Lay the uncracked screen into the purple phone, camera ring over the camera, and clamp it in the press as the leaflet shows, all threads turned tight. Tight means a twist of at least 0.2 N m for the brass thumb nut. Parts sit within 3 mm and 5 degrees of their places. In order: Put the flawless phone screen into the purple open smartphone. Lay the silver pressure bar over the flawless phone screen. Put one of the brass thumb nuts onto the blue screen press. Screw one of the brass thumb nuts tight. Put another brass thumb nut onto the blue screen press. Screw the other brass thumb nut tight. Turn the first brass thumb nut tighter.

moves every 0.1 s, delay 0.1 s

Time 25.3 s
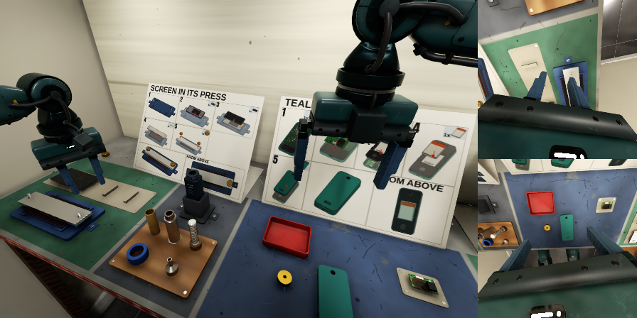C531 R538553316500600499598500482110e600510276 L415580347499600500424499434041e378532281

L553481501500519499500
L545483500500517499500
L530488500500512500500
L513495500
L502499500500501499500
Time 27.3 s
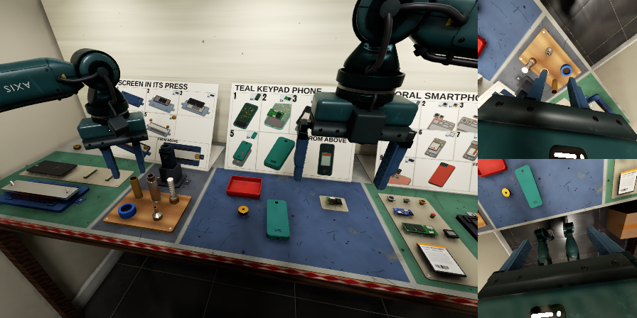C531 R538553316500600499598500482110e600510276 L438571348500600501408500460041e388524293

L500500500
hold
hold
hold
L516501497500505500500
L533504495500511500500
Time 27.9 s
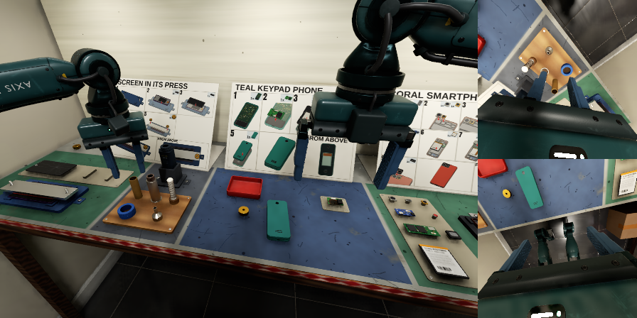C531 R538553316500600499598500482110e600510276 L439571348500600500408500461041e390523294

L545509495500515500500
L551514495500518500500
L554518496500519499500e531497524
L553522497500519499500e534499524
L552525498500519500500e537503524
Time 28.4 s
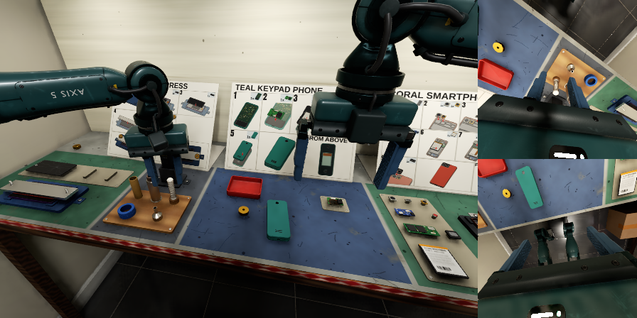C531 R538553316500600499598500482110e600510276 L462577345500600500401500488041e401522303

L551526499500518500500e539507523
L550527500500518499500e540509521
L549526500500518499500
L543522499500516499500
L534517499501513499500
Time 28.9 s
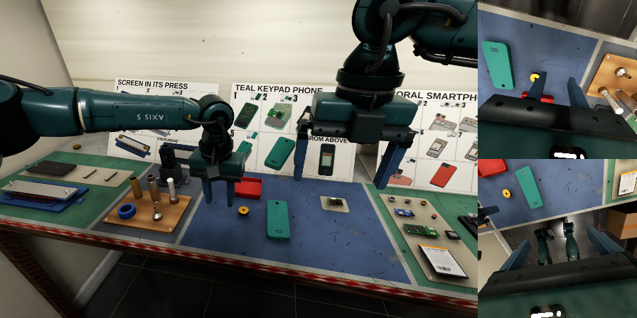C531 R538553316500600499598500482110e600510276 L490592345500600499403500524041e423526315

L519509500501507500500
L506502500
hold
L499500500500500499500
L500500500
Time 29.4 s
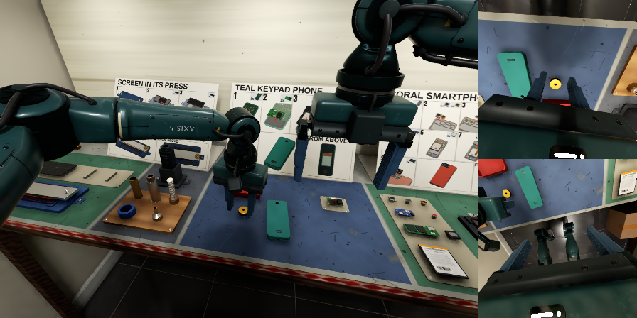C531 R538553316500600499598500482110e600511276 L500596344500600500406500535041e431528318

L501501502
L503504510
L505508518
L505515518
L503520512
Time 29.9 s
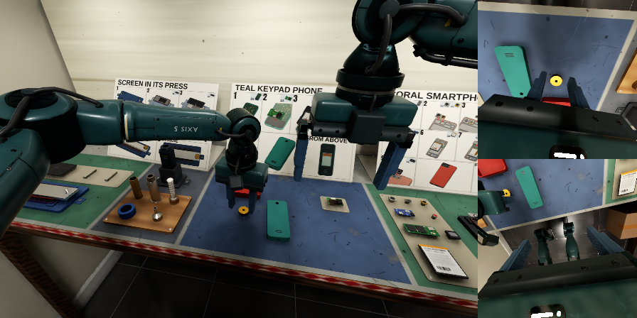C531 R538553316500600499598500482110e600511276 L501598349500600500406500535041e434530318

L501518506
L501513502
L500507500
hold
hold
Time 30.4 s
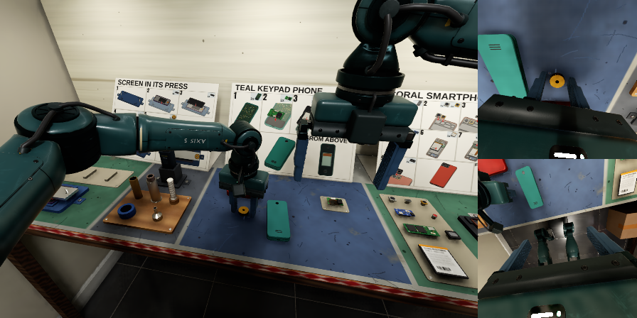C531 R538553316500600499598500482110e600511276 L502606352500600500406500535041e436535320

L500500500500500500474
hold
hold
hold
hold
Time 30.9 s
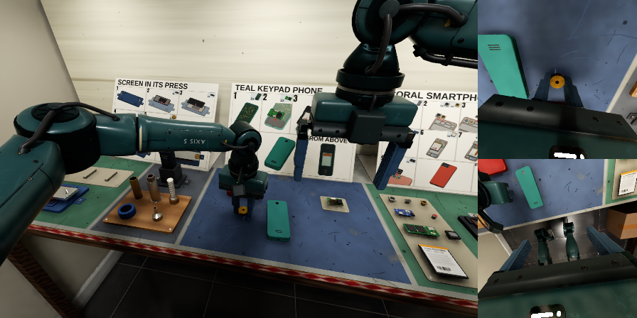C531 R538553316500600499598500482110e600511276 L502606352500600500406500535026e436535320

hold
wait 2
L495485501500498500500
L487468503500494500500
L473460505500480500500
L461460506499466500500
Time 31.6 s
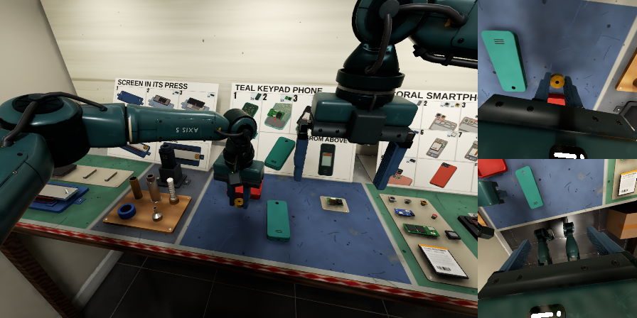C531 R538553316500600499598500482110e600511276 L497597353500600500404500527025e434532319

L453463507499461500500
L449468507500460500500e464481483
L446474507500460500500
L444478507499460500500
L442483508499460500500
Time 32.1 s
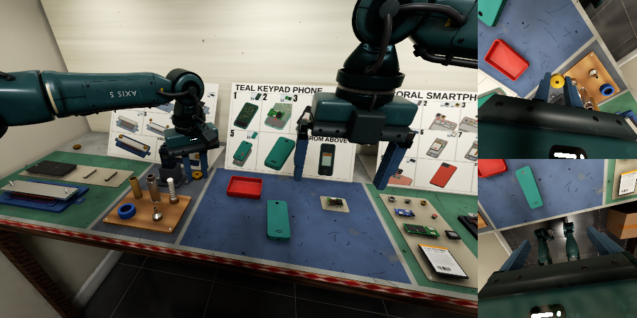C531 R538553316500600499598500482110e600511276 L470579356501600500411501454025e414522310

L441487508499460501500
L440491508500460501500
L440495508500460501500
L440499508500460500500e478503483
L440501509500461500500e481503484
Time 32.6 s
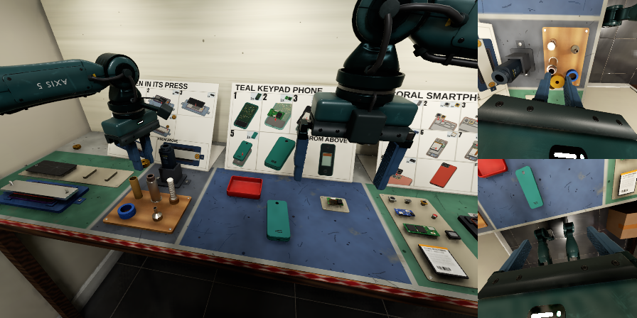C531 R538553316500600499598500482110e600511276 L437574361500600500469500405025e397522300

L440505508500461500500e484505487
L441509508500460500500
L442513508500460500500
L443516508500460500500
L444522508500460500500
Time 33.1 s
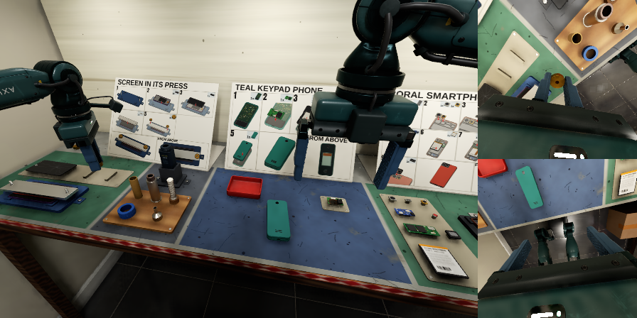C531 R538553316500600499598500482110e600510276 L404579365501600500544500410025e388525293

L448526508500461500500
L457527507500466501500
L468525506500473501500
L484515504500485500500
L496504501
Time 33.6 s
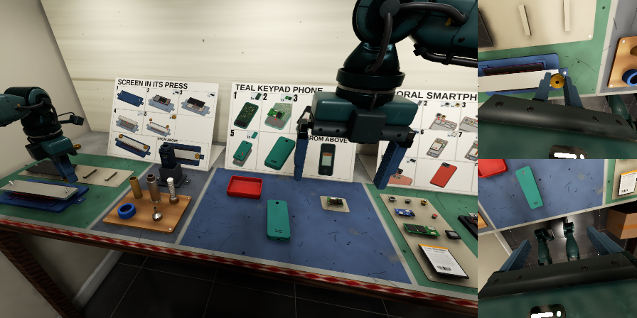C531 R538553316500600499598500482110e600510276 L381593368501600500589499454025e387533294

L500499500
hold
hold
L499501498
L498501497500500501500
L497501496
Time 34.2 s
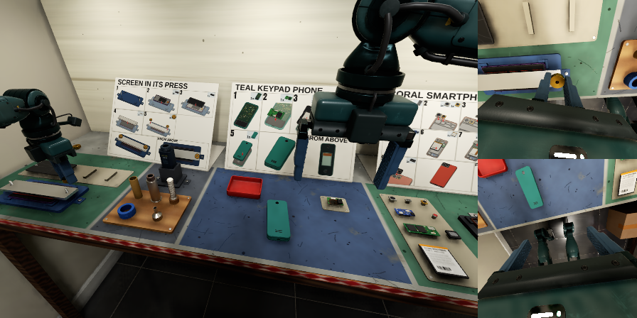C531 R538553316500600499598500482110e600510276 L380593368500600500589500454025e386533293

L498501496
L498502496
L497502497
L497502497
L498503497
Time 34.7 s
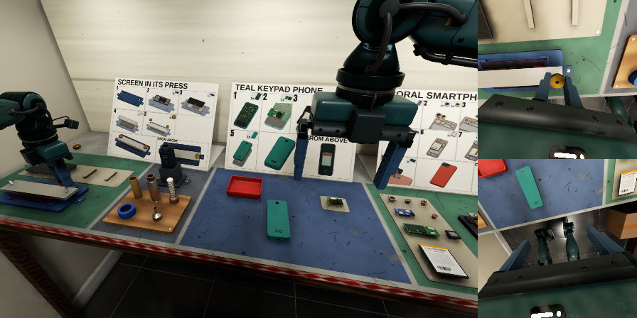C531 R538553316500600499598500482110e600510276 L379594366500600500589500454025e385533292

L499504498
L499505498
L500505499
L500505500
L500505500
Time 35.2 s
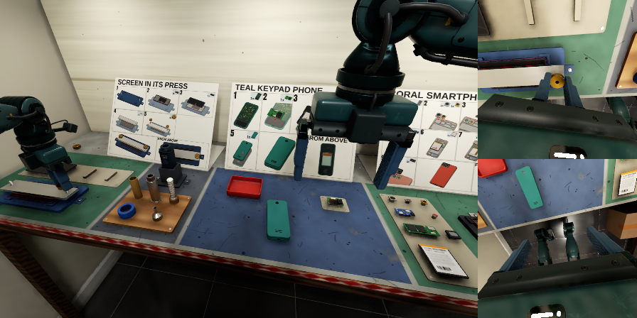C531 R538553316500600499598500482110e600510276 L378596365500600500589500454025e384534291

L500506500
L500506500
L499505500
hold
L500501500
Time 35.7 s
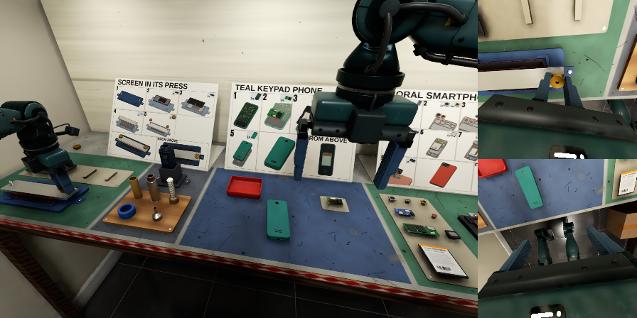C531 R538553316500600499598500482110e600510276 L378598365500600500589500454025e384535291

L499501501
hold
hold
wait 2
L499501501500504500500
L498501501500525500500
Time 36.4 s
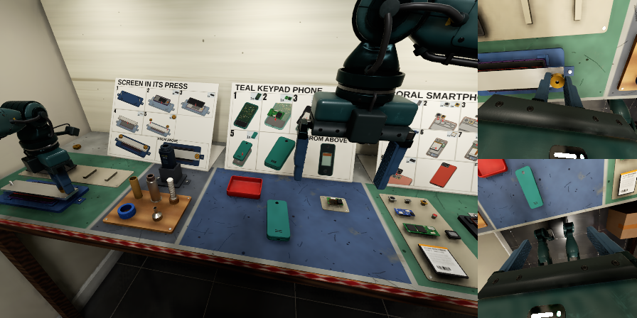C531 R538553316500600499598500482110e600510276 L378598365500600500588500452025e384535291

L498501500500547500500
L498501500501556501500
L498501501501558501500
L498501501500559501500
L497501501501559501500e500499500
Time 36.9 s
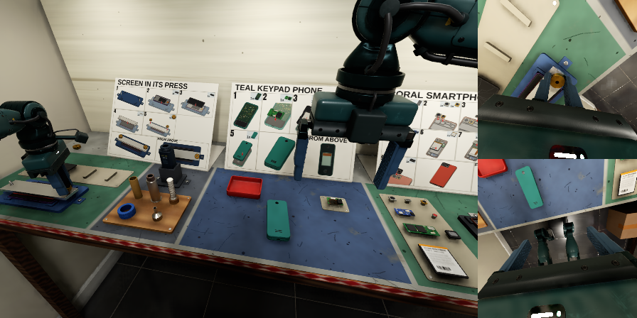C531 R538553316500600499598500482110e600510276 L378598365500600499506499400025e384536291

L497501501501559501500
L497501501501559501500
L498501501501559501500
L498501501501559501500
L498501501501559501500
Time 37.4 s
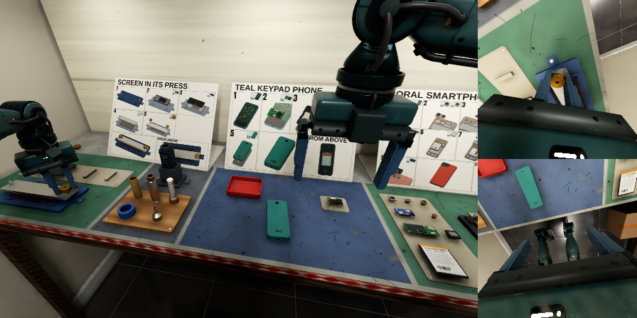C531 R538553316500600499598500482110e600510276 L378598365500600499419500441025e384537291

L498501501501559501500
L498501501501559501500e500498500
L498502501501559501500
L498502501501559501500
L498502501501559501500
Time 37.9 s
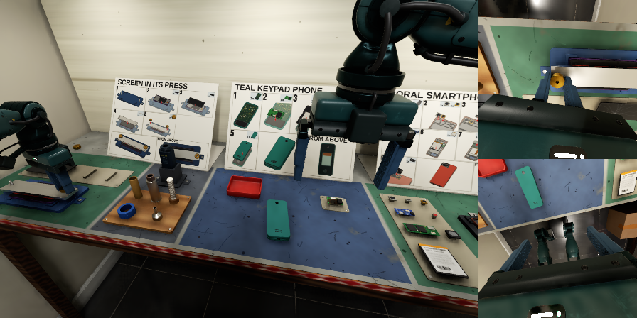C531 R538553316500600499598500482110e600510276 L378598365500600500417500556025e383537291

L498502501501559501500
L498502501501559501500
L498502501501558501500
L498502501501559501500e500498500
L499502501501559501500
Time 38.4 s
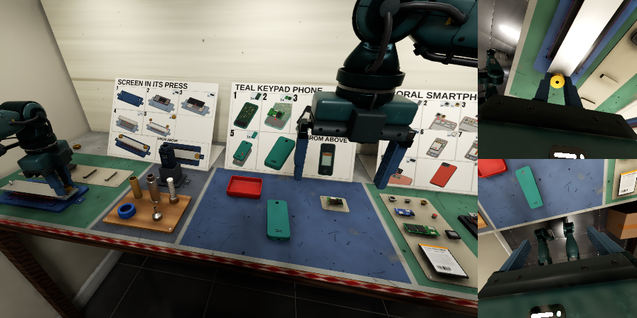C531 R538553316500600499598500482110e600510276 L378598365501600500514500599025e383538291

L499502501501559501500
L499502501501559501500
L498502501501555501510
L498502501501534501509
L500501500500512500500
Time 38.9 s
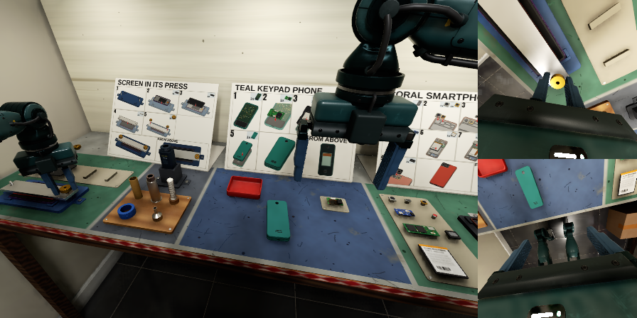C531 R538553316500600499598500482110e600510276 L378599365500600500589500546034e383539291

hold
L500500500500496500500
L500500500500475500500
L500500500500453500500
L500500500500443500500e501495500
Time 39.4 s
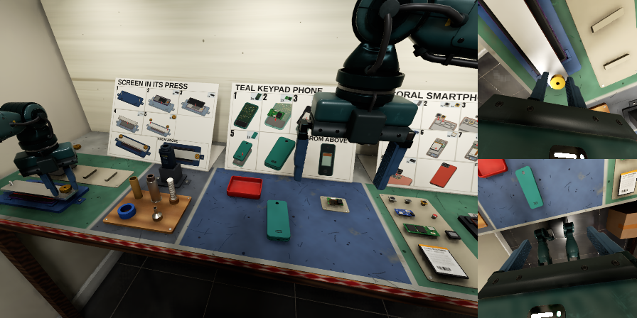C531 R538553316500600499598500482110e600511276 L378599365500600500575500566034e383539291

L500500500500442499500
L500499501500442499500
L500500500500441500500
L500500500500441500500
L500499500500442499500
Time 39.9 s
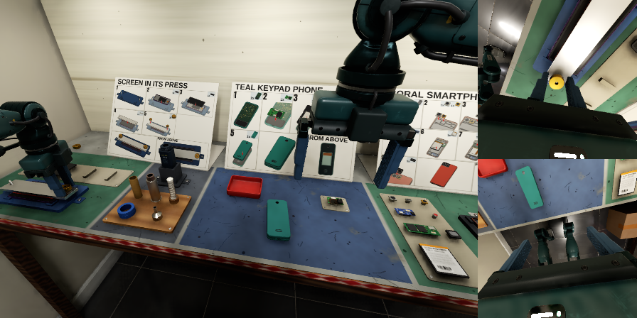C531 R538553316500600499598500482110e600510276 L378598365500600500474500597034e383538291

L500500500500442499500
L500500500500441500500
L500500500500441500500e500497500
L500500500500441499500
L500500501500442499500
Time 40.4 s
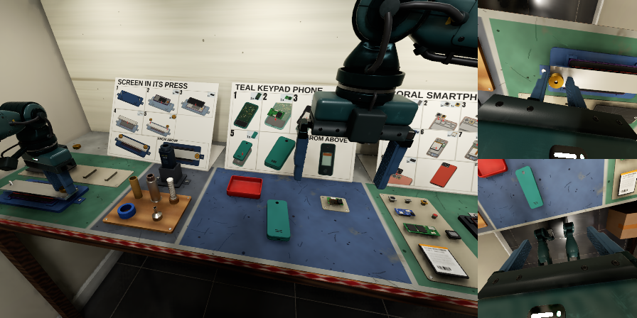C531 R538553316500600499598500482110e600510276 L378599365500600500400500507034e383537291

L500501500500442500500
L500500500500442500500e501495500
L500499500500441499500
L500499500500441499500
L500500500499442499500
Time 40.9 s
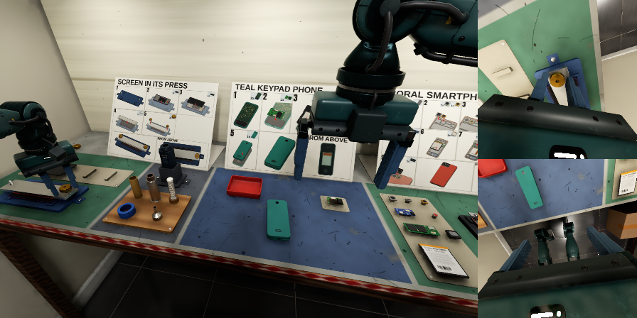C531 R538553316500600499598500482110e600510276 L378598365500600500450500413034e384536291

L500500500499442499500
L500500500500441500500
L500500500500441500500
L500500500500442499500
L500500500500442499500e501495502
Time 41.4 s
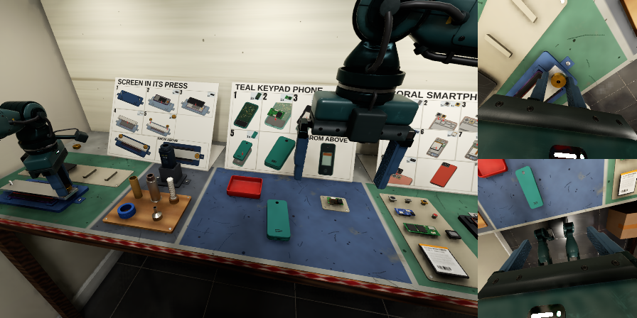C531 R538553316500600499598500482110e600510276 L378598365500600500556500417034e384536291

L500500500500445500481
L500500500500466500500
hold
L498501501500498500500
L498501501500504500500
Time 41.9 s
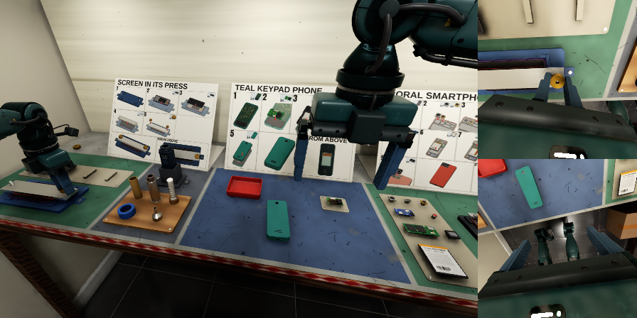C531 R538553316500600499598500482110e600511276 L378599365500600500590500456025e384535291

L498501501500525500500
L498501501500547500500
L498501501500557501500
L498501501501560501500
L498501501501560501500
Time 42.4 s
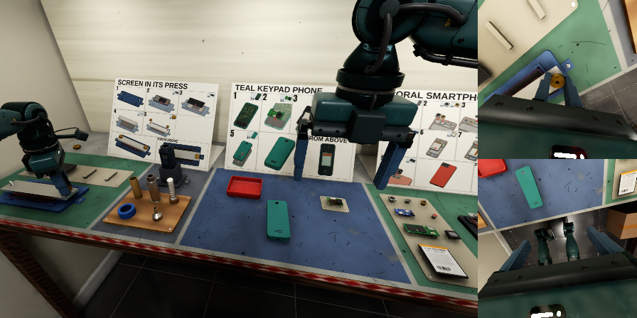C531 R538553316500600499598500482110e600511276 L378599365500600500541500409025e384536291

L498501501501560501500
L498501501501560501500e500499500
L498501501501559501500
L498501501501559501500
L498501501501560501500
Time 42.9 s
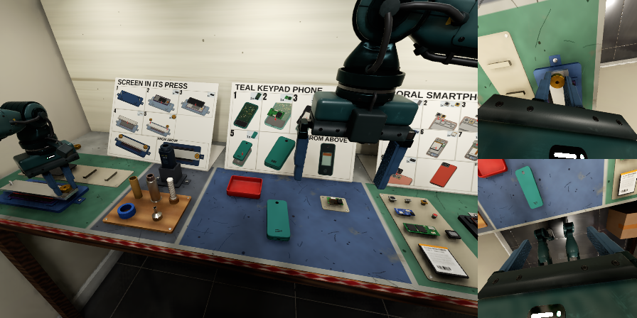C531 R538553316500600499598500482110e600510276 L378598365500600499436500423025e384536291

L498501501501560501500
L498501501501560500500
L498501501501560500500e500499501
L498501501501560501500
L498501501501560501500
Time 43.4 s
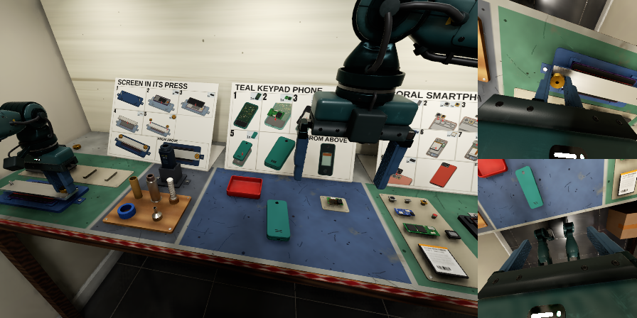C531 R538553316500600499598500482110e600510276 L378599365500600499403500524025e383537291

L498501501501560501500
L498501501501560501500
L498501501501559501500
L498501501501559501500
L499501501501560501500e500498501
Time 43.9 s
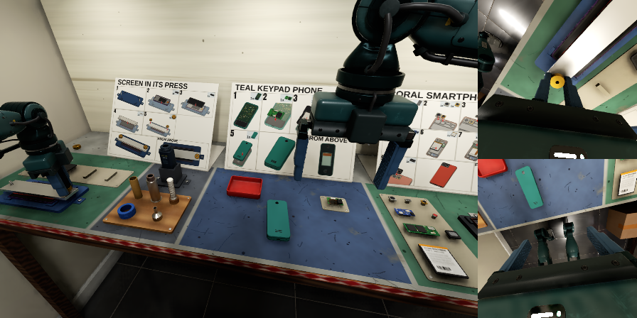C531 R538553316500600499598500482110e600510276 L378599365500600499479501598025e383538291

L499501501501560501500
L499501501501560500500
L499501501501560500500
L498501501501555500510
L498501501501535500509
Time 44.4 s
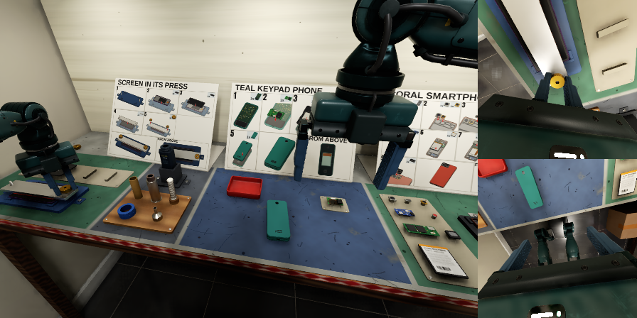C531 R538553316500600499598500482110e600511276 L378599365500600499584500554027e383539291

hold
hold
hold
hold
L500500500500476500500
L500500500500451500500
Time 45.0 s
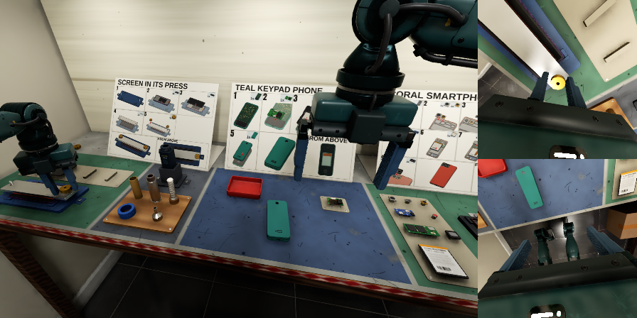C531 R538553316500600499598500482110e600510276 L378599365500600500590500544034e383539291

L500500500500442500500e500497499
L500500500500441499500
L501500500500441499500
L500500500500442499500
L500500500500442499500e500498500
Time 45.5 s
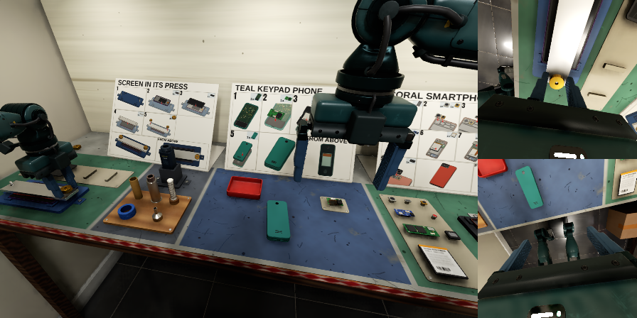C531 R538554316500600499598500482110e600511276 L378599365500600500496500600034e383539291

L500500500500441499500
L500499500500441500500
L500500500499442500500
L500500500499442499500e502496501
L500500500500442499500
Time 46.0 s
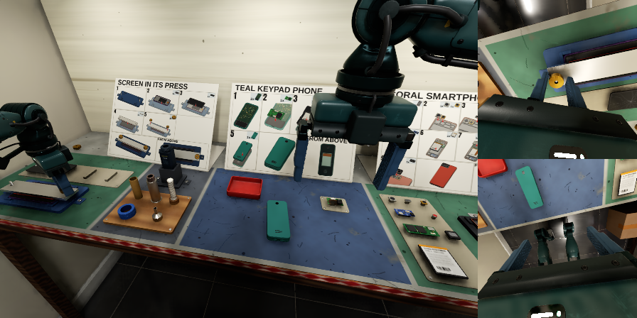C531 R538554316500600499598500482110e600511276 L378599365500600500413500550034e383538291

L500499500500441500500
L500500500500441500500
L500501500500442500500
L500501500500442499500
L500500500500441499500e501496501
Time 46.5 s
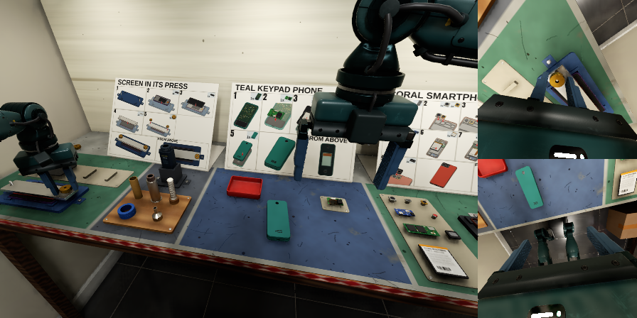C531 R538553316500600499598500482110e600510276 L378599365500600500417500444034e383537291

L500500500500441499500
L500499500500442499500
L499500500499442499500
L500500500499441500500
L501500500500441500500
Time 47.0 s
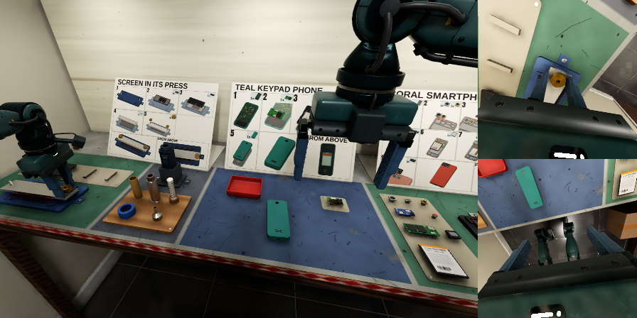C531 R538553316500600499598500482110e600510276 L378599365500600500526500403034e384536291

L500500500500442499500
L499500500500446499481e501496501
L500500500500466500500
L501499500500488500500
hold
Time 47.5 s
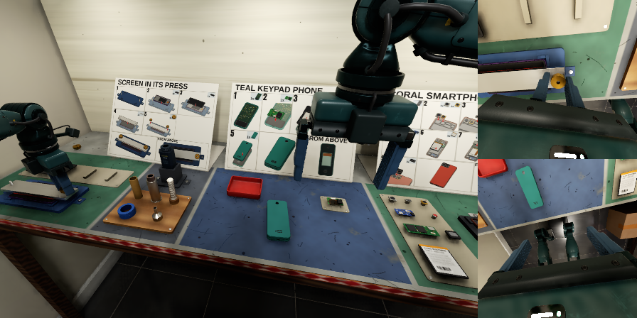C531 R538553316500600499598500482110e600510276 L378599365500600500589500455026e384535291

L498499501500505500500
L498499501500525500500
L498499501500547500500
L498499501501558501500
L498499501501560501500
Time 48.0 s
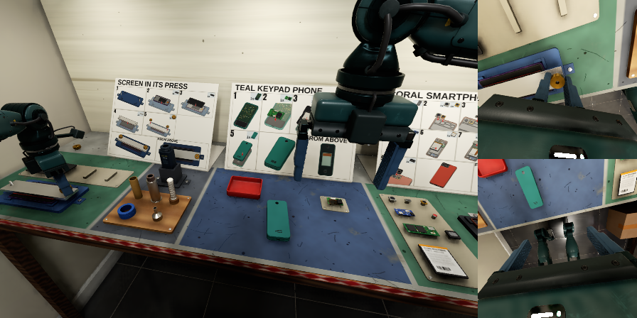C531 R538553316500600499598500482110e600510276 L378599365500600500560500420025e384536291

L498499501501559501500
L498499501501559501500e500499500
L498500501501560501500
L498500501501560501500
L498500501501560501500
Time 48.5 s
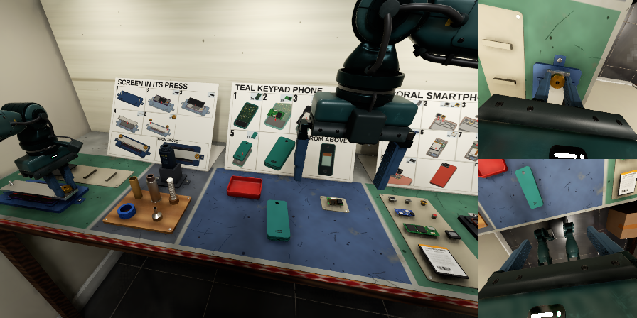C531 R538553316500600499598500482110e600510276 L378599365500600499465499406025e384536291

L498500501501560500500
L498500501501560500500
L498500501502560500500e499498499
L498500501502559500500
L498500501501559501500
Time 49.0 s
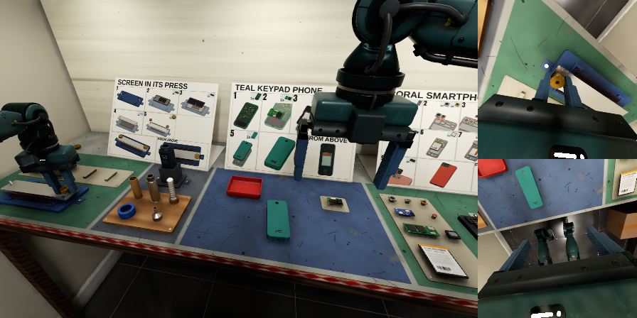C531 R538553316500600499598500482110e600510276 L378599365500600500400500502025e383537291

L498500501501560501500
L498500501501560501500
L498500501501560501500
L498500501501560501500
L498500501501560501500e500498499
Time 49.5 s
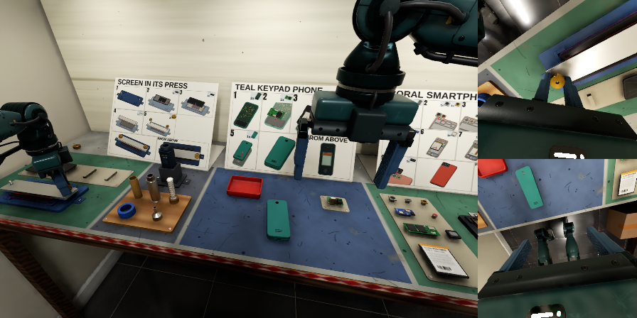C531 R538553316500600499598500482110e600510276 L378599365501600499448501586025e383538291

L498500501502560501500
L498500501502560501500
L498500501501560501500
L498500501501559501500
L498500501501555500510
